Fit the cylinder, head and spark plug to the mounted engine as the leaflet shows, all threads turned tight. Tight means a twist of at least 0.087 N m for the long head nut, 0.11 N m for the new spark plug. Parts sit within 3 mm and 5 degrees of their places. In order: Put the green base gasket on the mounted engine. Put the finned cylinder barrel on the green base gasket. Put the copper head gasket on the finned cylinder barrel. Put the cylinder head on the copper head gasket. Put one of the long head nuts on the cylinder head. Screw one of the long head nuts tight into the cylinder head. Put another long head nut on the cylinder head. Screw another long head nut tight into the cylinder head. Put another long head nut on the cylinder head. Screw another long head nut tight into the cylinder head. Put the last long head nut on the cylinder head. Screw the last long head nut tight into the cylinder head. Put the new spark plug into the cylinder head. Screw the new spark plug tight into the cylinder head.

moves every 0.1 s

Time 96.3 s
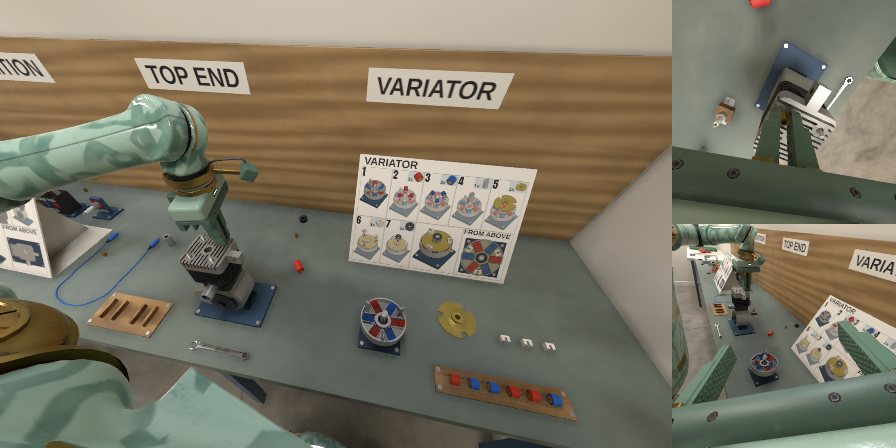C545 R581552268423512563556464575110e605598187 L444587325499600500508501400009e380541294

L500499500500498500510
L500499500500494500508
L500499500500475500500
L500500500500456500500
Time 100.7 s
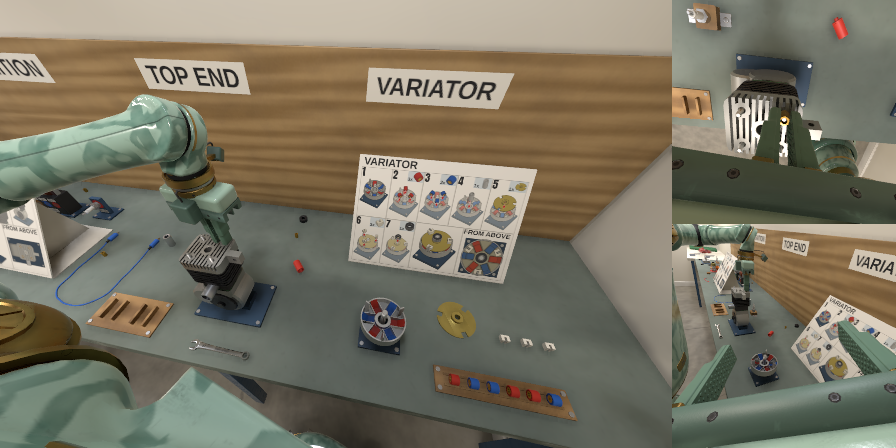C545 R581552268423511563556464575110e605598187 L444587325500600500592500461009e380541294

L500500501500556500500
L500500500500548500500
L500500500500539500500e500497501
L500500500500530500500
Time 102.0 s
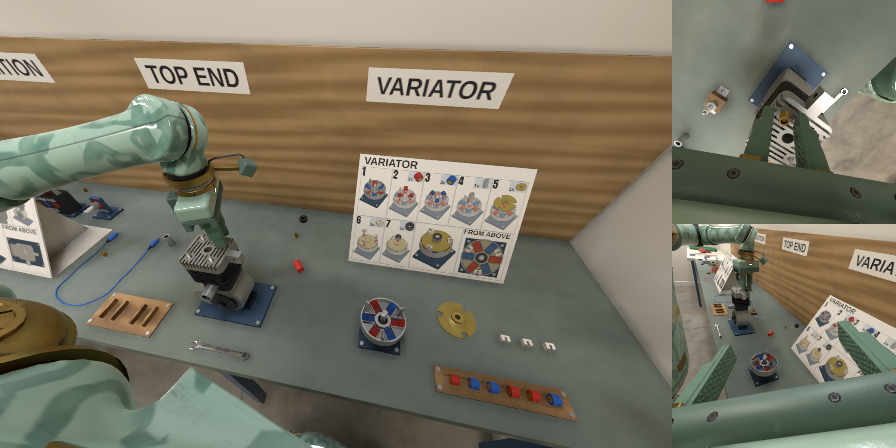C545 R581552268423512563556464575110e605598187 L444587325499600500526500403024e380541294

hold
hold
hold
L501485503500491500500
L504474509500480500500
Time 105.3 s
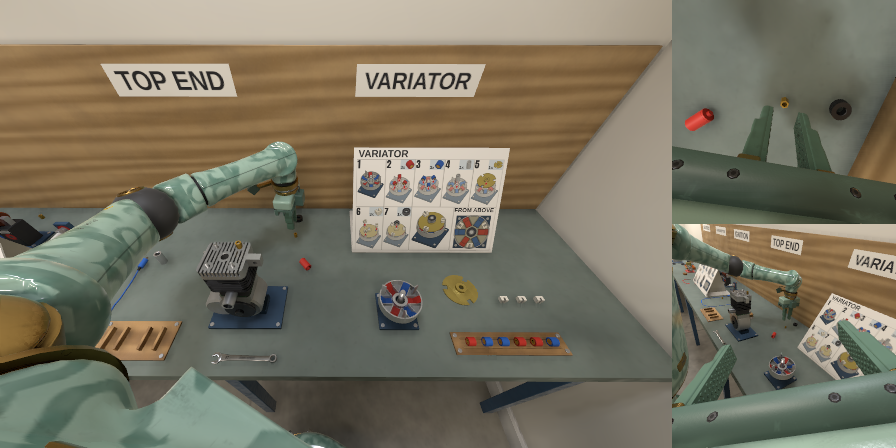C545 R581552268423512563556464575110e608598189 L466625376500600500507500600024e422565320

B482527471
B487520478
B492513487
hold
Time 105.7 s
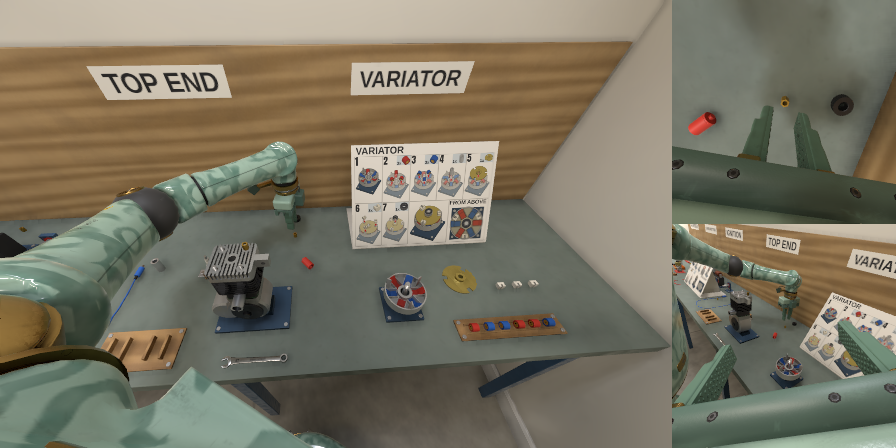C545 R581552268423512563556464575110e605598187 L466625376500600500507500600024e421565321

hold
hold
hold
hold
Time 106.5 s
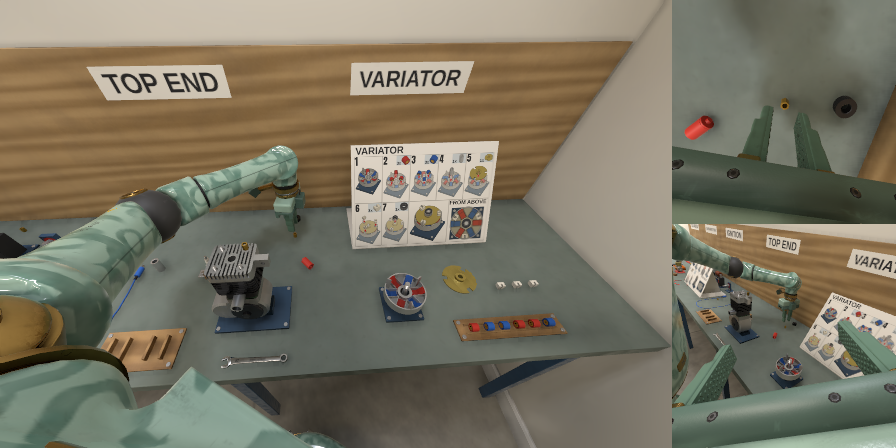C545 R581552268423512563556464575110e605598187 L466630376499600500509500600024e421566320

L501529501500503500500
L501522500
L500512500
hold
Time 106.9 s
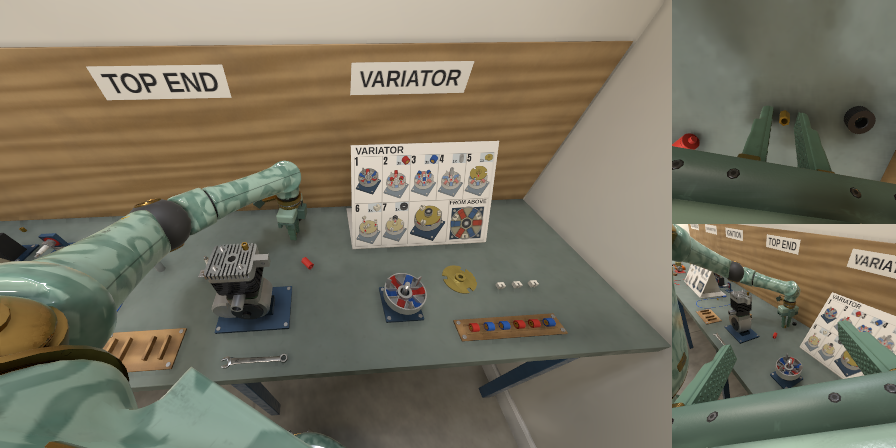C545 R581552268423512563556464575110e605598187 L466638377500600500511500599024e424571319

hold
hold
L500499499500500500476
hold
hold
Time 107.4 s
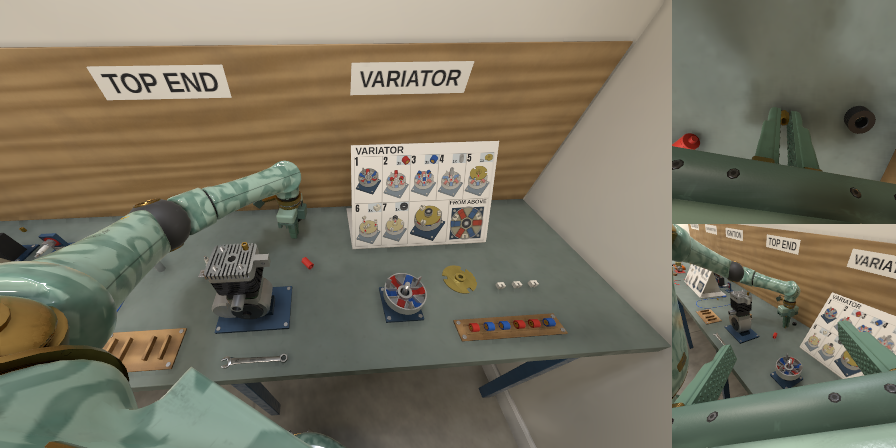C545 R581552268423512563556464575110e605598187 L466638376500600500511500599009e424571319

hold
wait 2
L499484498500492500500
L498467495500481500500
L497454485500469500500
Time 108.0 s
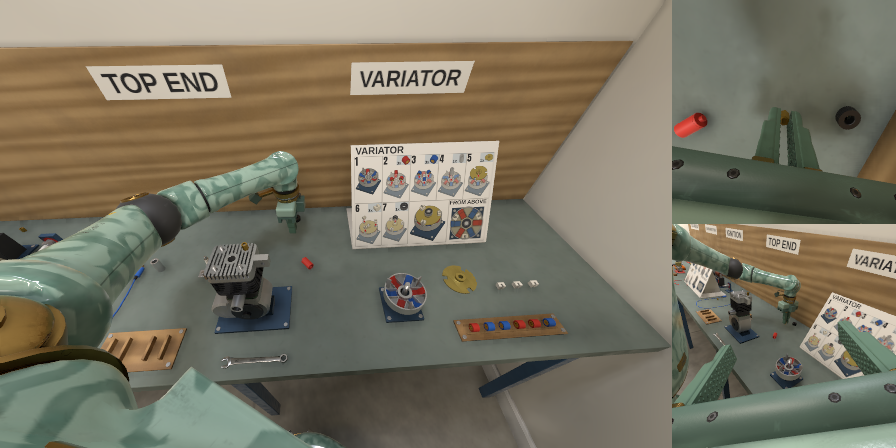C545 R581552268423511563556464575110e605598187 L466628375499600501491499600009e421568320

L495447475499459500500
L492445468499454500500
L491447463499453500500
L490450459499453499500
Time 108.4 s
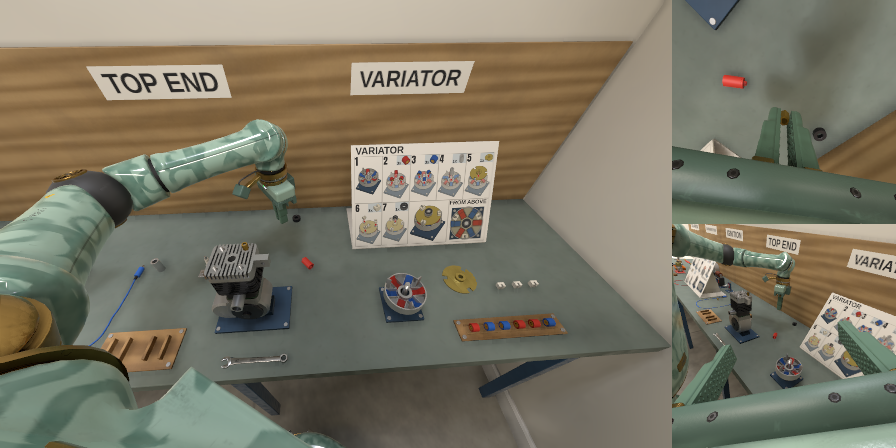C545 R581552268423511563556464575110e605598187 L463608363499600501437499577009e407556317

L490452456498453499500
L489455453498453500500
L489458451498453500500
L488463448498453500500
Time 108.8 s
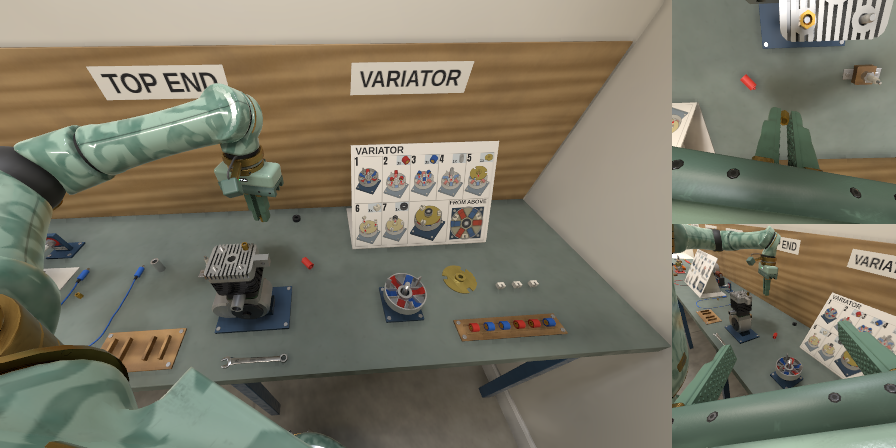C545 R581552268423511563556464575110e605598187 L459588343500600501402500517009e395543311

L488469447499455500500
L489479452499462500500
L491488462498471500500
L495495479498483500500
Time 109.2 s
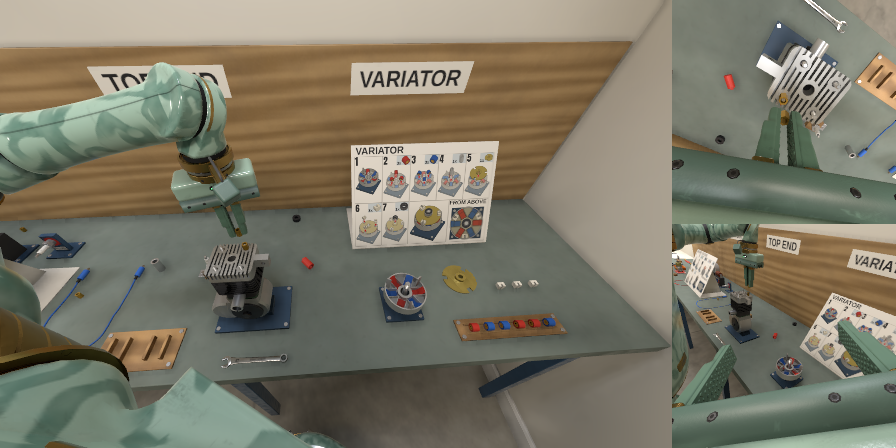C545 R581552268423511563556464575110e605598187 L454578322500600500409500459009e387537303

L498498493499494500500
hold
hold
L500500499 B499500500
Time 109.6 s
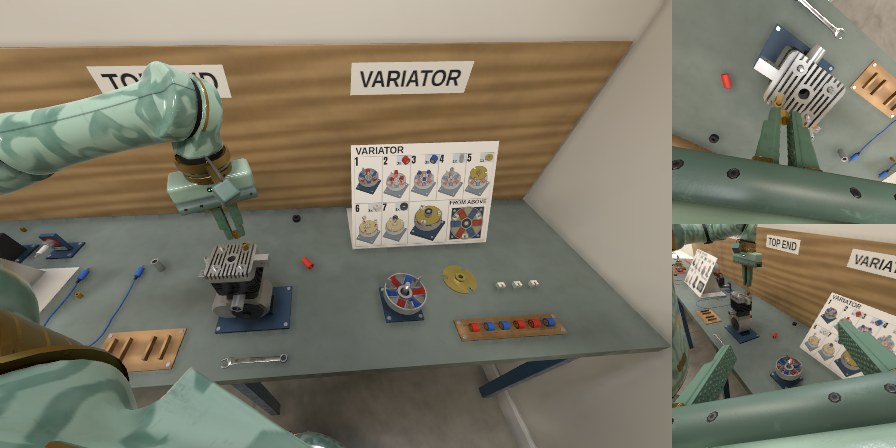C545 R581552268423512563556464575110e605598187 L454578321500600499410500457009e386536302

B491502499
B477506498
B466509498
L497498496 B464509498
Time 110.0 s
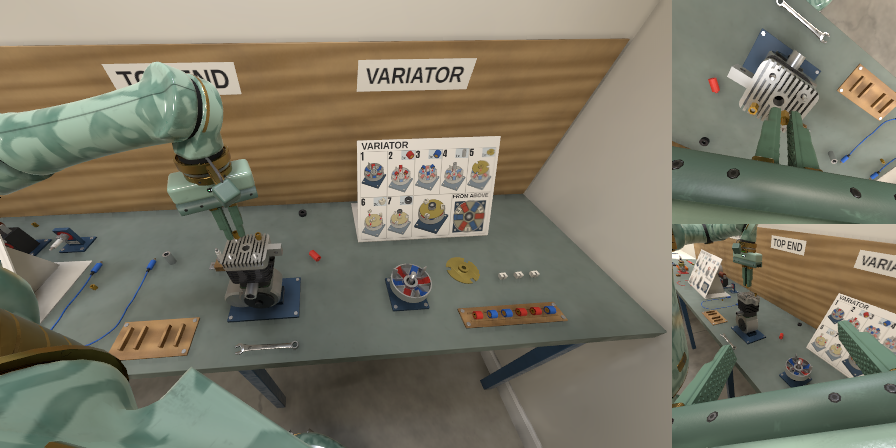C545 R581552268423511563556464575110e605598187 L454578321500600499410500457009e386536302

B473507498
hold
hold
hold
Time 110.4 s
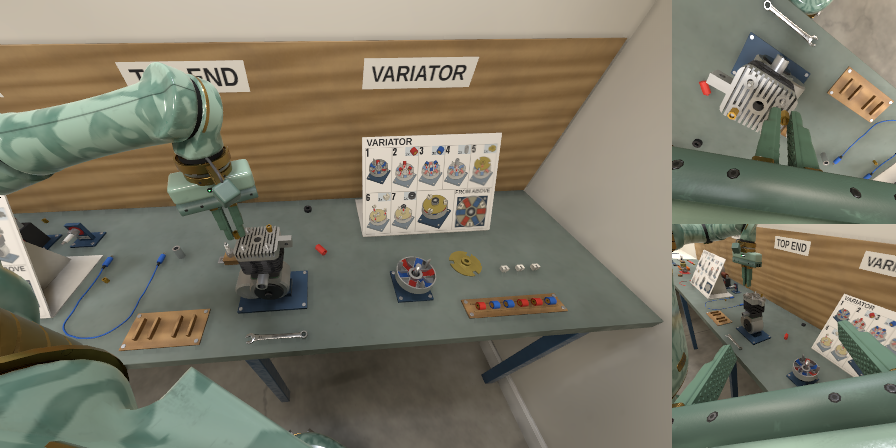C545 R581552268423512563556464575110e604598186 L454578321500600499410500457009e386536301

hold
hold
hold
hold
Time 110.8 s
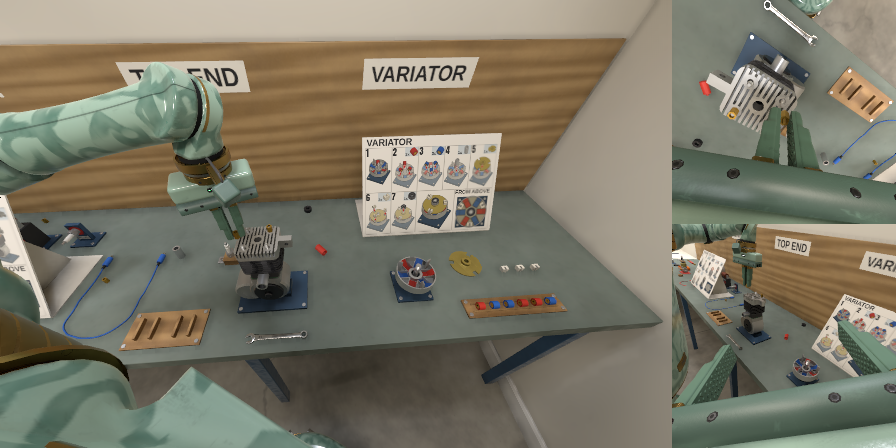C545 R581552268423512563556464575110e605598187 L454578321500600499410500457009e386536302

hold
L500502499
L500504500
L501505501
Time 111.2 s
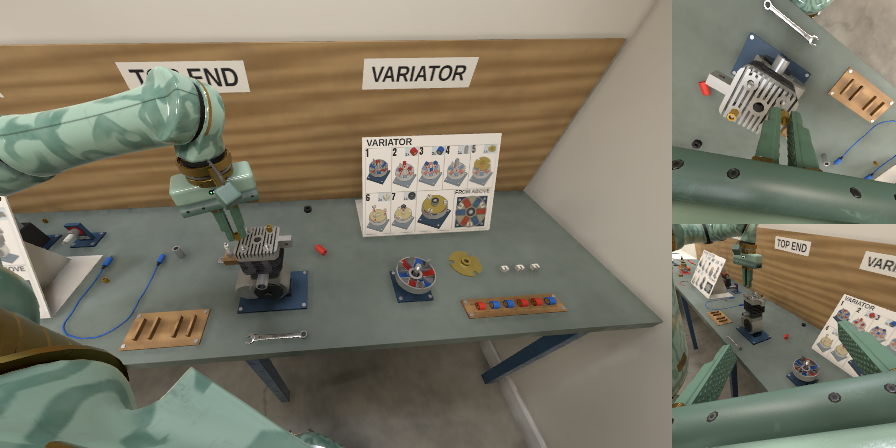C545 R581552268423512563556464575110e605598187 L454579321500600499410500457009e386537302

L501505500
L500505500501500500500
L500505500
L500504500
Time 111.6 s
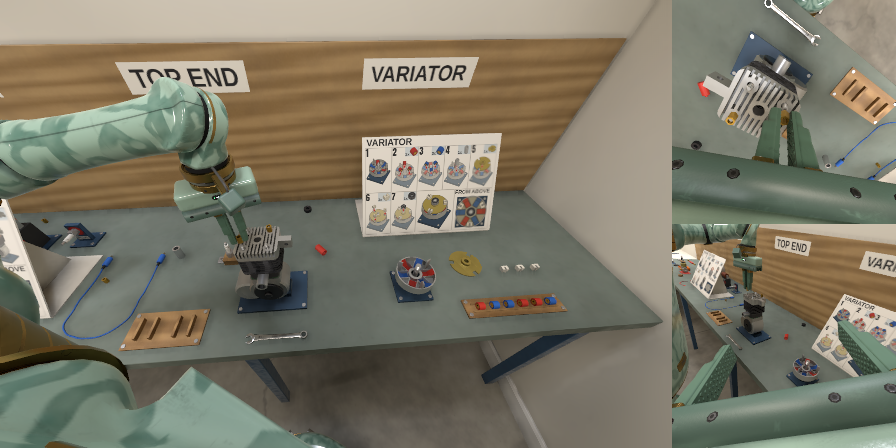C545 R581552268423512563556464575110e605598187 L455582321500600500410500457009e386537302

L500504500
L500505500
L500505500
L500505500
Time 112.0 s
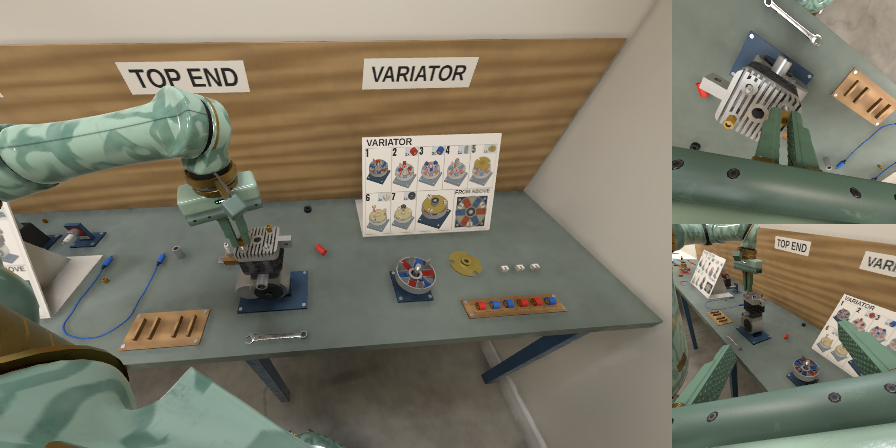C545 R581552268423512563556464575110e605598187 L455584321500600500410500457009e386538302

L500505499
L500508499
L500500500
hold
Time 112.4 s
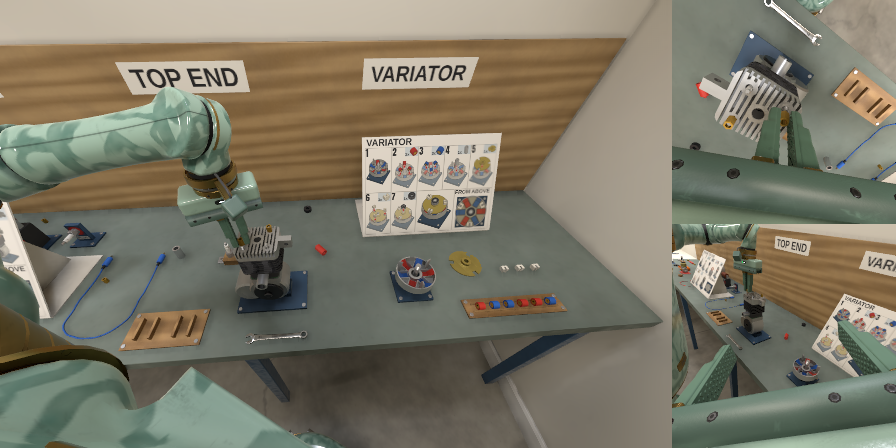C545 R581552268423512563556464575110e605598187 L455584322500600500410500457009e386538302

hold
hold
hold
hold
L499495498
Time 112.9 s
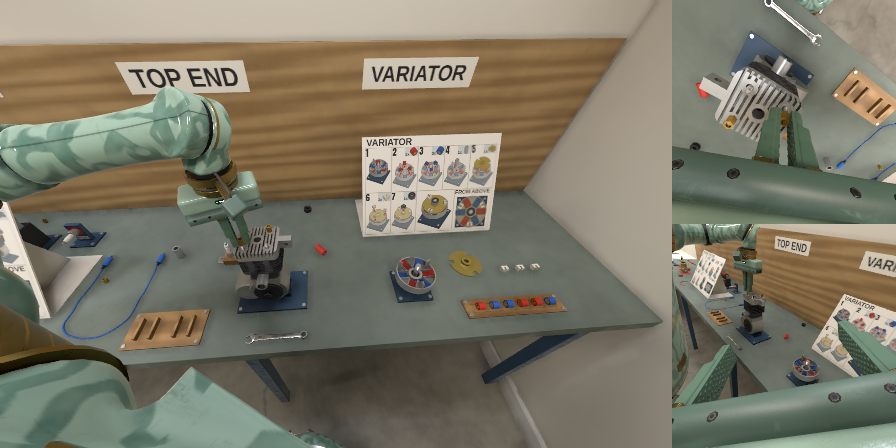C545 R581552268423512563556464575110e605598187 L455584321500600500410500457009e386538302

L499491498500500501500
L499493498
hold
hold
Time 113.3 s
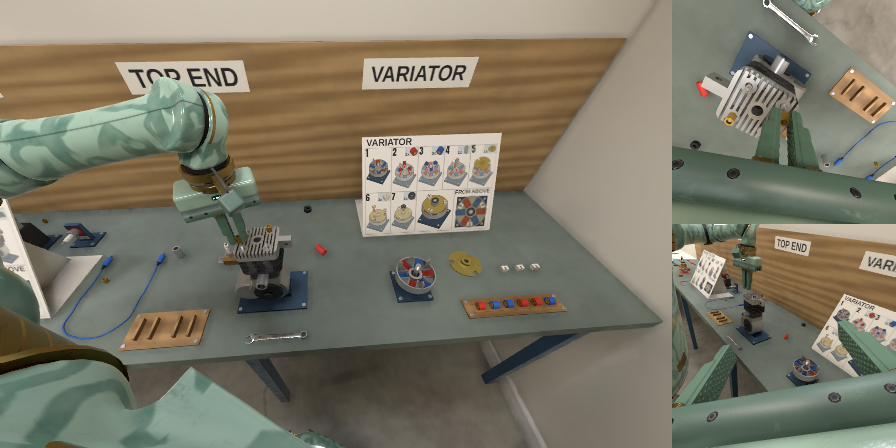C545 R581552268423512563556464575110e605598187 L454581321499600500410499457009e386537302

L500500500
L500502500503500501500
L500504500505500501500
L500505500
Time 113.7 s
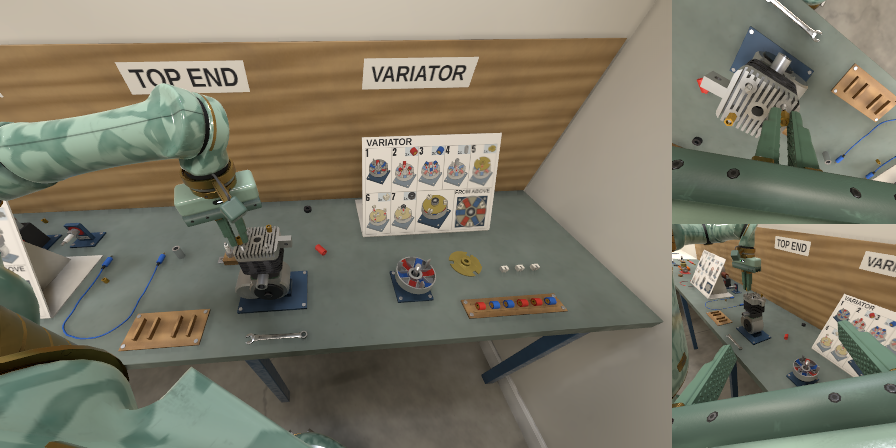C545 R581552268423512563556464575110e605598187 L455583321498600504410500457009e386538302

L499506500
L499506500
L500505499
L500506499
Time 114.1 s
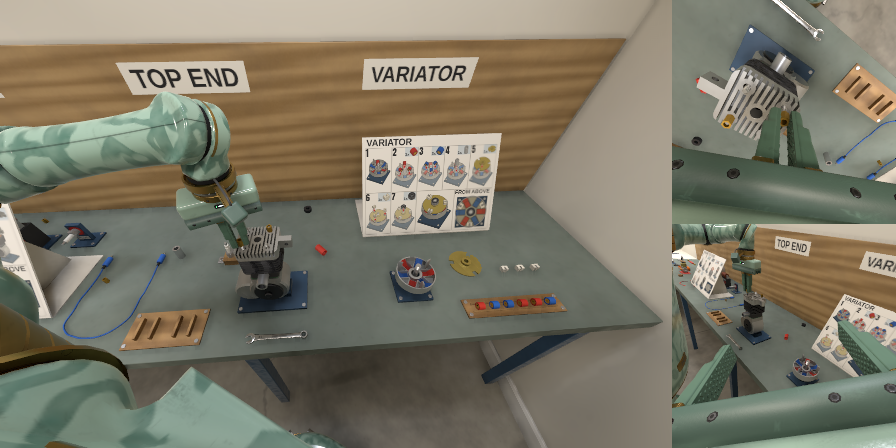C544 R581552268423511563556464575110e605598188 L454584321498600505410501457009e386538302

L500500500500500500500
hold
hold
hold
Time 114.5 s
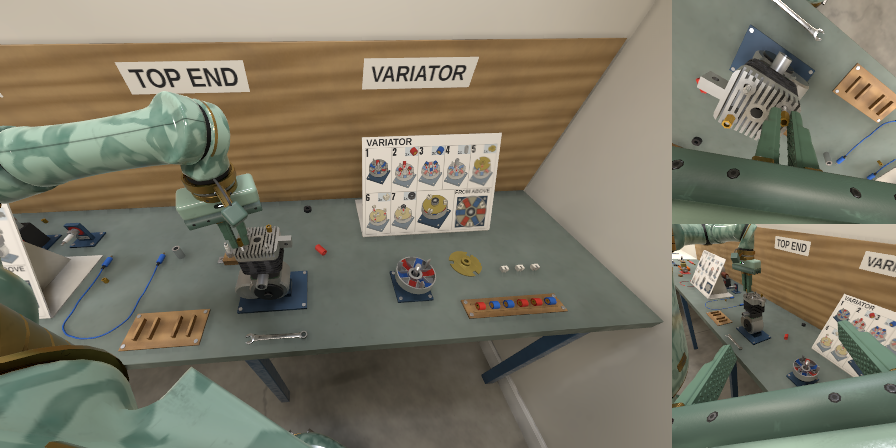C545 R581552268423511563556464575110e605598187 L454584321498600505410501457009e386538302

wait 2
L500499499
L500495499499500501500
L500491499
L501493499
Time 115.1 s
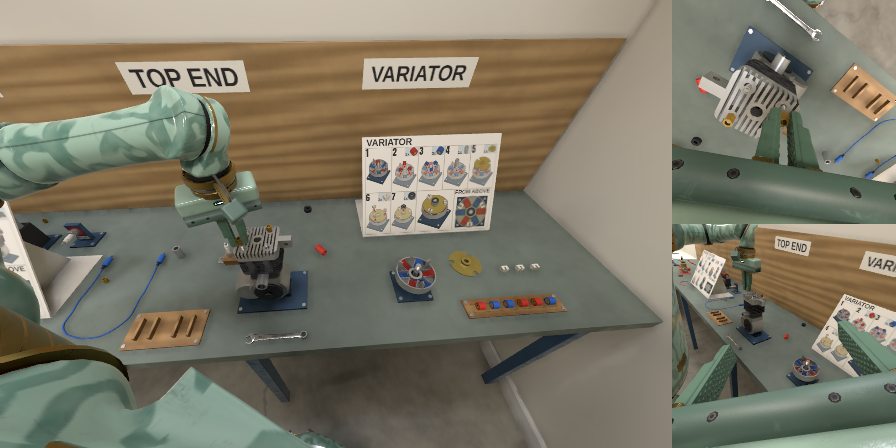C545 R581552268423512563556464575110e605598187 L454582321498600504410500457009e386538303

hold
L500499500
hold
hold
L499502500
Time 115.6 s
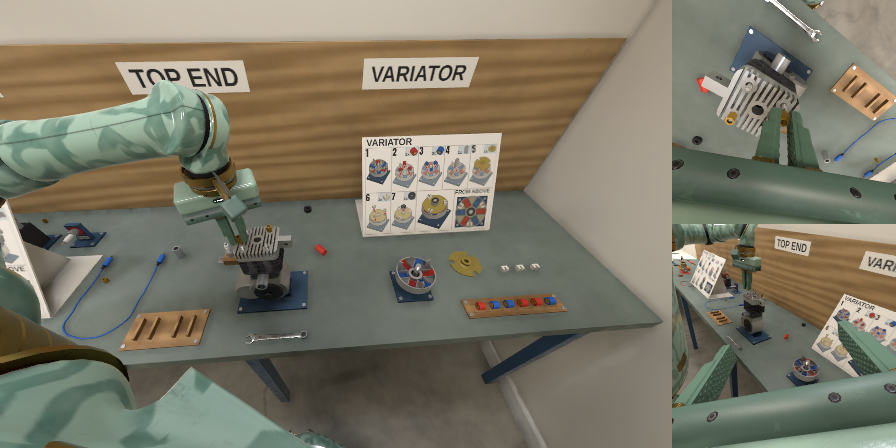C545 R581552268423512563556464575110e605598187 L455581321498600504410499457009e387537303

L499504500
L500505500
L500506500
L500505500
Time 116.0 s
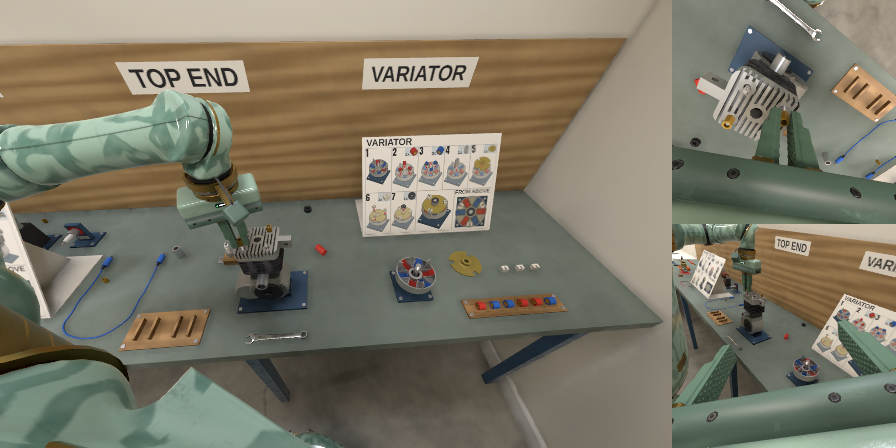C545 R581552268423512563556464575110e605598187 L454584321497600504410499457009e386538303

L500505500
L500505499
L500505500
L499503500
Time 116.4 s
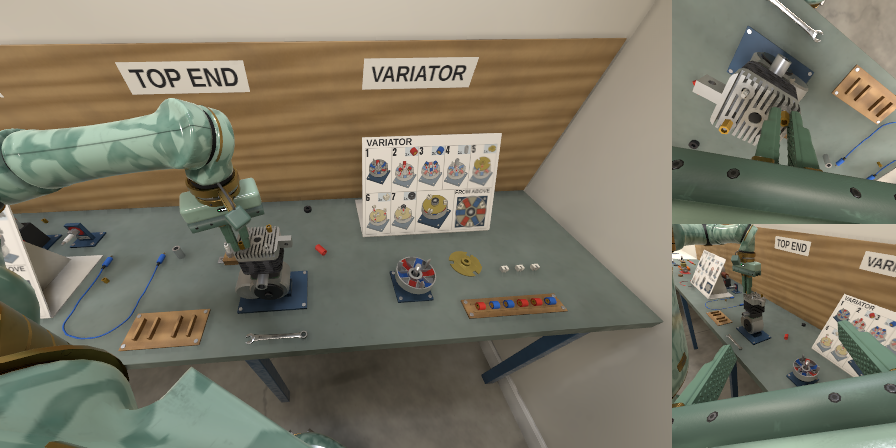C545 R581552268423511563556464575110e605598187 L455586321498600504410500457009e386539303

hold
hold
hold
L499500500
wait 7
L500500500500500500510
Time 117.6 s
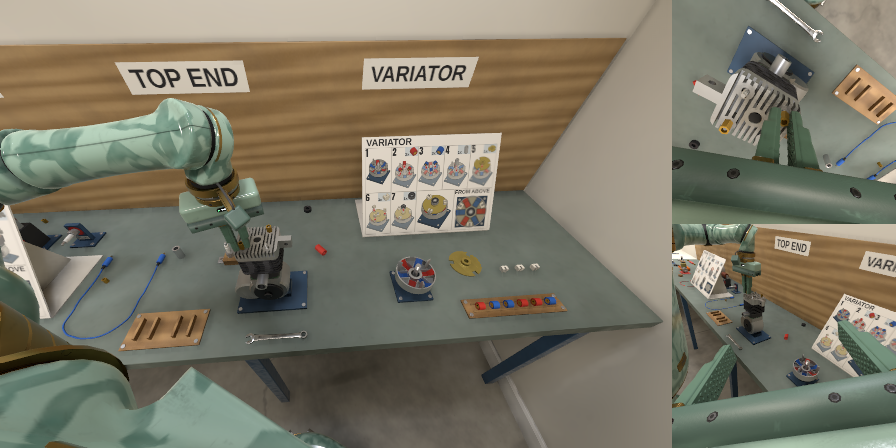C545 R581552268423511563556464575110e605598187 L454586321498600504410500457009e386539302

L500500500500500500508
hold
hold
hold
L500499500498500499500
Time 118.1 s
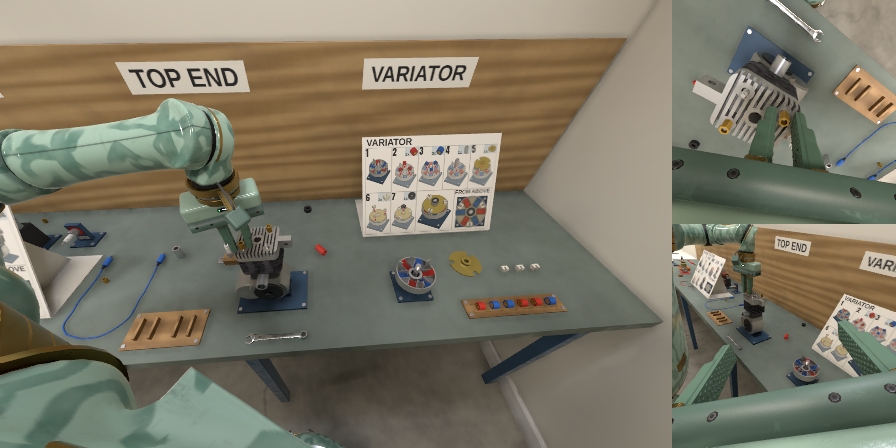C545 R581552268423512563556464575110e605598187 L455586321498600503410500457017e386539302

L500499500496500498500
hold
hold
L499499499500500500483
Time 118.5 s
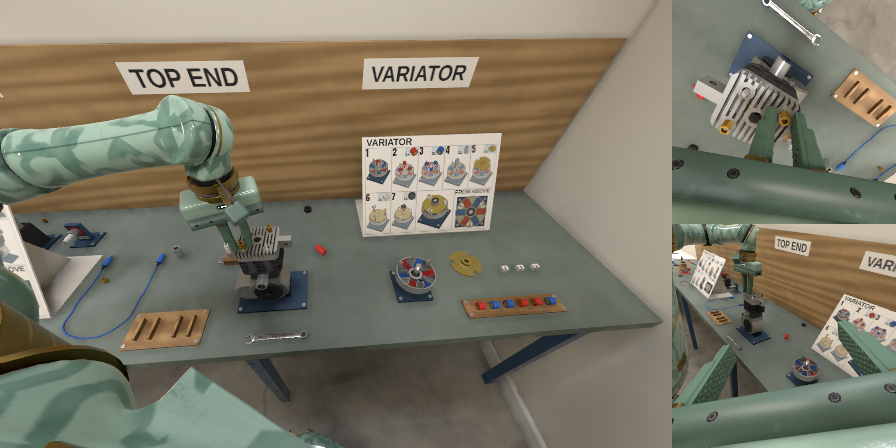C545 R581552268423512563556464575110e605598187 L455586321500600500410500457017e386539302

hold
L500500500500505500500
L500500500500525500500
L500500500500546500500
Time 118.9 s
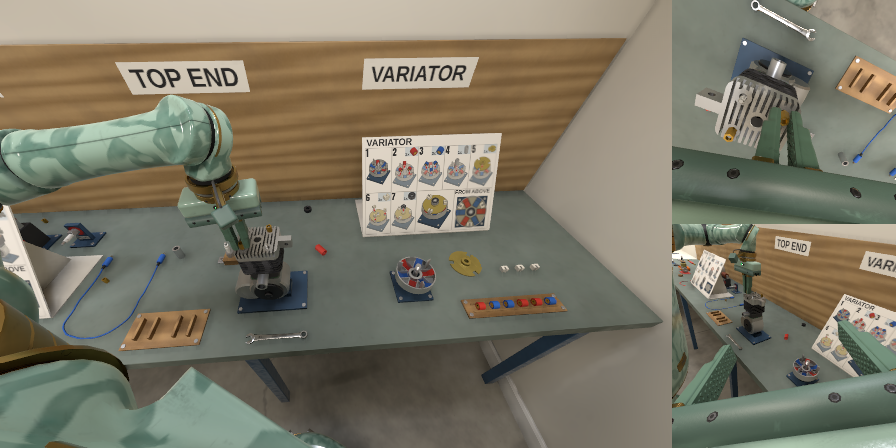C545 R581552268423512563556464575110e605598187 L455586321500600500402500482009e386539302

L500500500499555500500
L500500500499557500500
L500500500500558500500
L500500500500558500500
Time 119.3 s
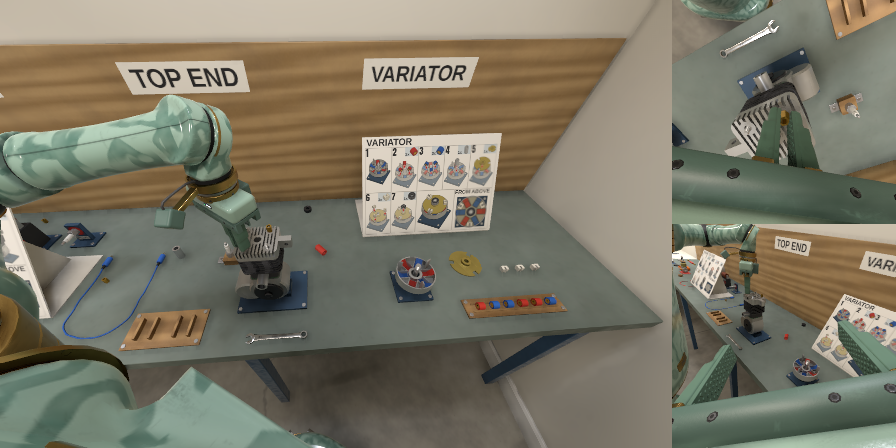C545 R581552268423512563556464575110e605598187 L455586321500600500423500563009e386540302

L500500500500557501500
L500500500500557501500
L500500500500558500500
L500500500500558500500
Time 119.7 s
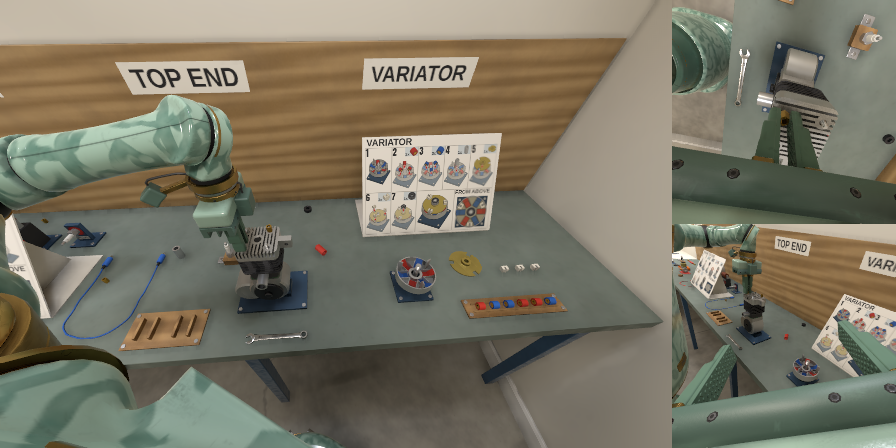C545 R581552268423512563556464575110e605598187 L455586321500600500488500599009e386541302

L500500500500557500500
L500500500500557500500
L500500500500557500500
L500500500500557500500
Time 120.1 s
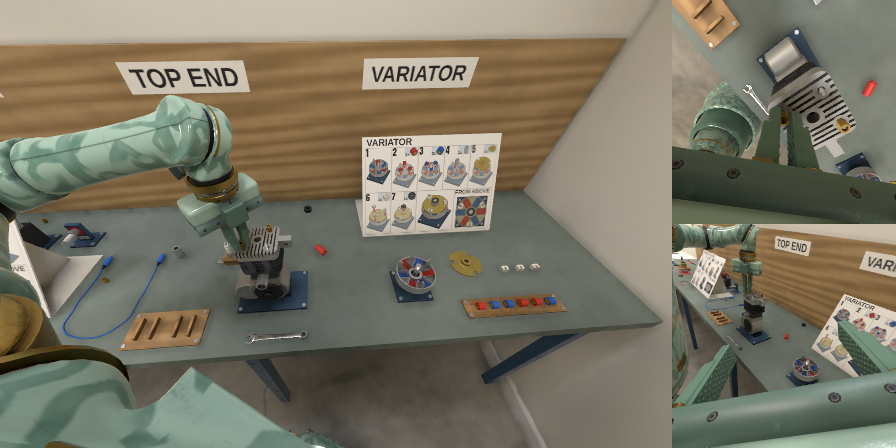C545 R581552268423512563556464575110e605598187 L455586321500600500568500573009e386543302

L500500500500558500500e500500500
L500500500500558500500
L500500500500557500500
L500500500500557500500
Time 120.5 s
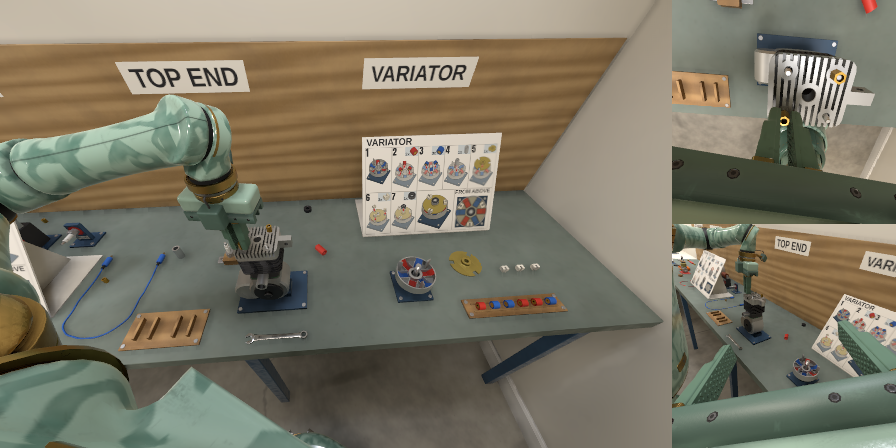C545 R581552268423512563556464575110e605598187 L455586321500600500599500484009e386543302

L500500500500558500500
L500500500500558500500
L500500500500557500500
L500500500500557500500
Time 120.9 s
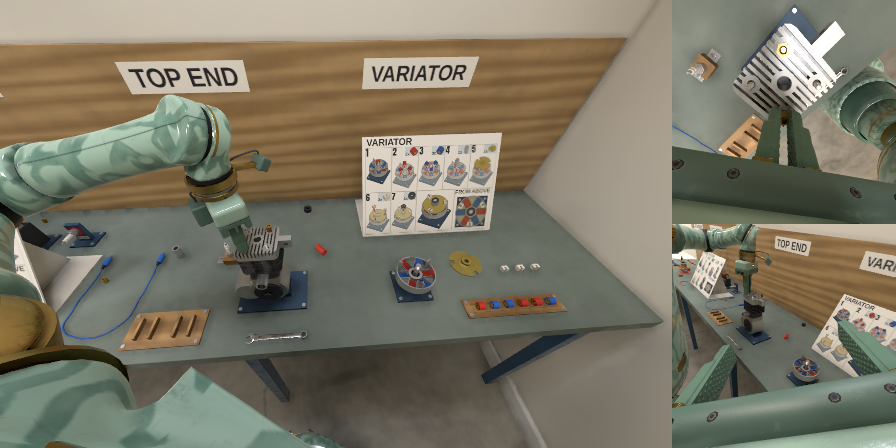C545 R581552268423512563556464575110e605598187 L454586321500600500551500414009e386545302

L500500500500557500500
L500500500500553500500
L500500500500533500500
L500500500500512500500
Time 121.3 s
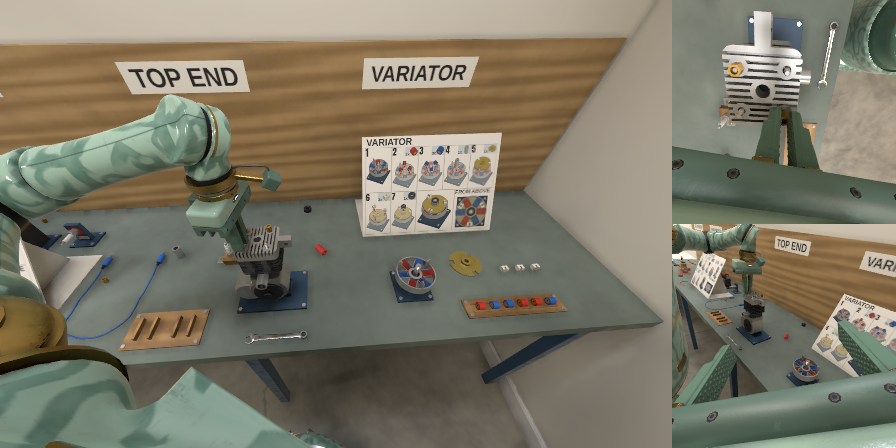C545 R581552268423512563556464575110e605598187 L454586321500600500491500400009e387547302

hold
hold
L500500500500499500510
L500500500500494500508
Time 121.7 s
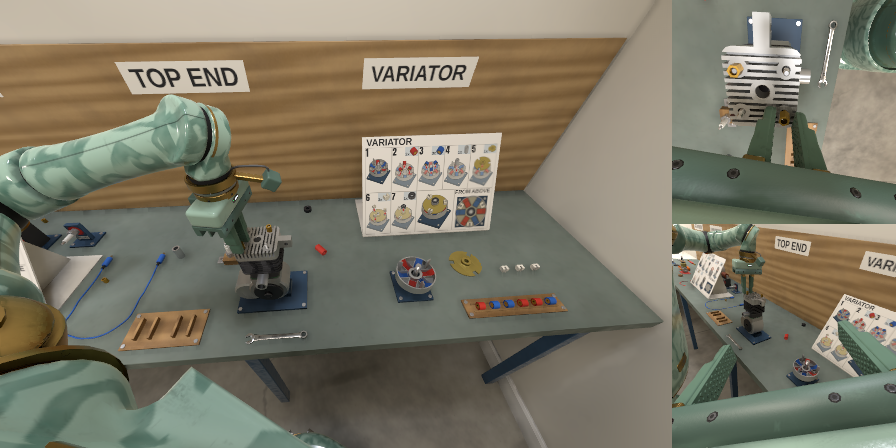C545 R581552268423512563556464575110e605598187 L454586321500600500491500400019e387547302

L500500500500474500500
L500500499500453500500
L500499499501445500500
L500499500501443500500
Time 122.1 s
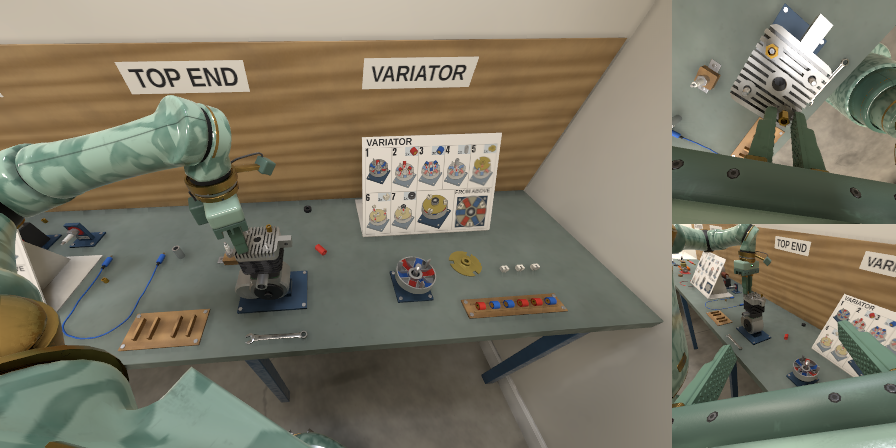C545 R581552268423512563556464575110e605598187 L454586321500600500557500418017e387545302

L500500500500443500500
L500500500500443500500
L500499500500443500500
L500499499500443500500
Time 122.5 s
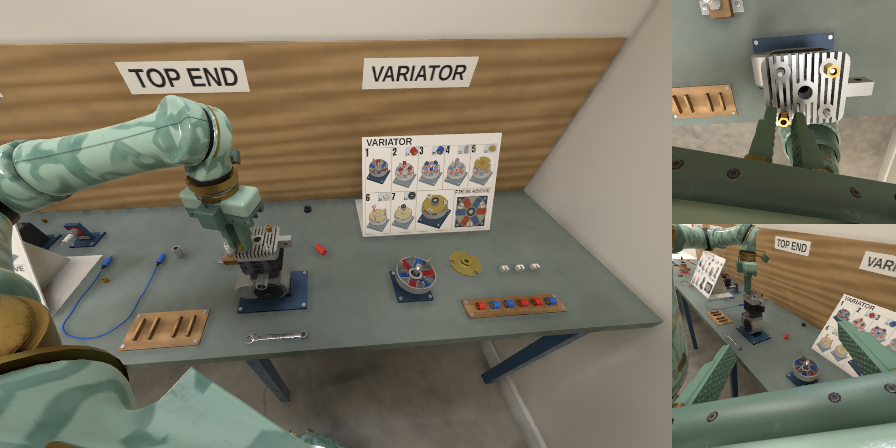C545 R581552268423512563556464575110e605598187 L455586321500600500598500480017e386544302

L500500499500443500500
L500500500500443500500
L499499500500443500500
L500499500501443500500
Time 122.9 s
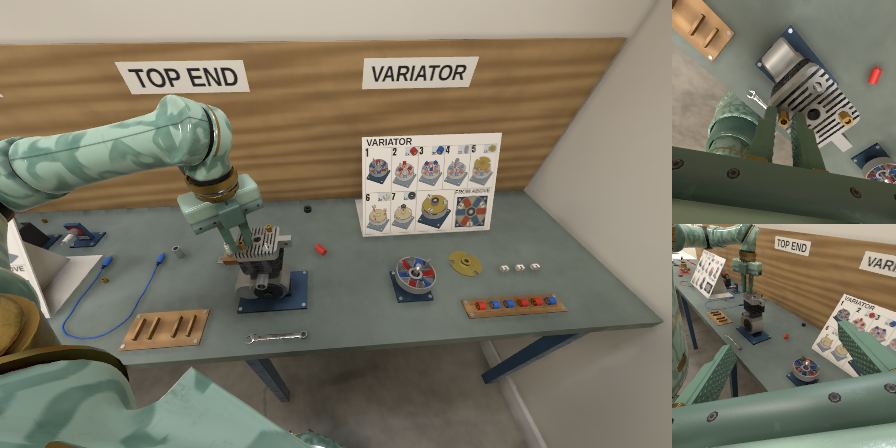C545 R581552268423512563556464575110e605598187 L454586321500600500571500570017e386542302

L500500499501443500500
L500500499500443500500
L500499500500443500500
L500500500500443500500
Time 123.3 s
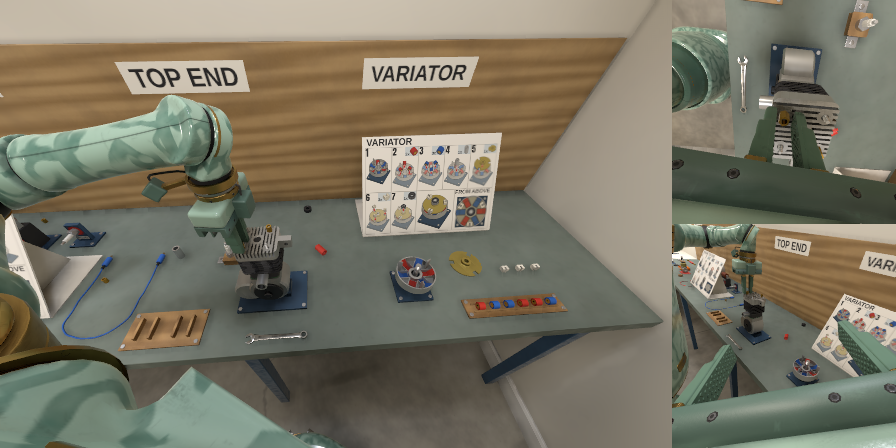C545 R581552268423512563556464575110e605598187 L455586321499600500493500600017e386541302

L500500500500443500500
L500499500500443500500
L500499500501443499500
L500500499501443499500
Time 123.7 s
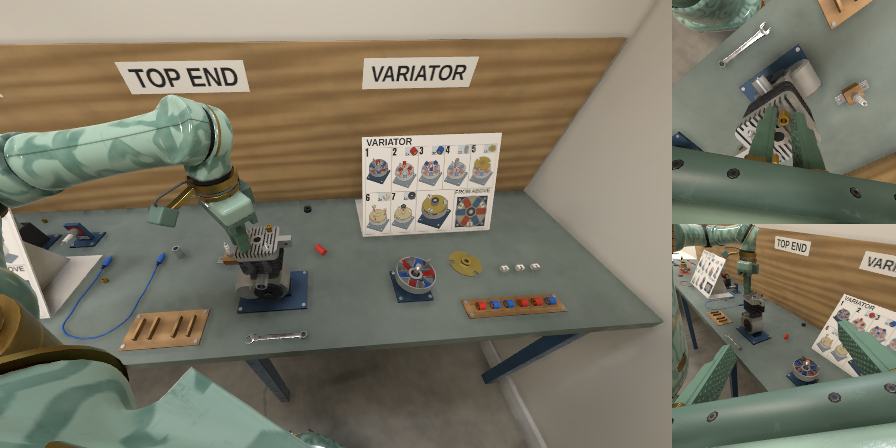C545 R581552268423512563556464575110e605598187 L455586321500600501419500559017e386540302

L499500499500443500500
L499499500500442500500
L500499500500442500500
L500500499500447500500
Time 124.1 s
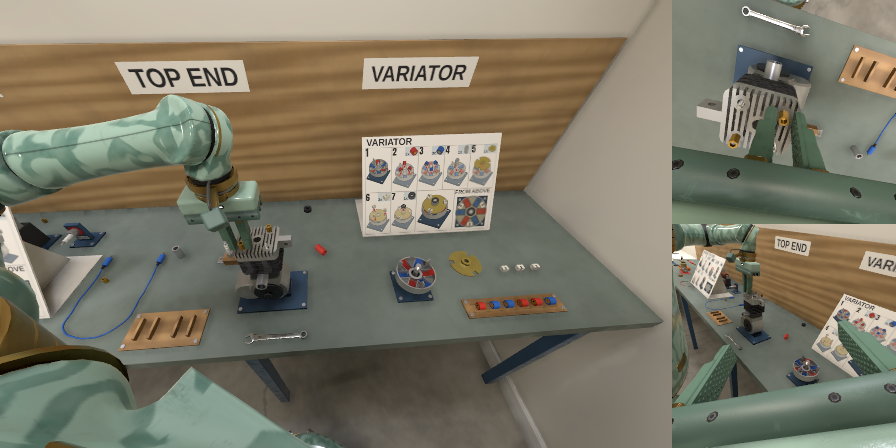C545 R581552268423512563556464575110e605598187 L454586321499600500403499476017e386539302

L500500500500467500500
hold
hold
hold
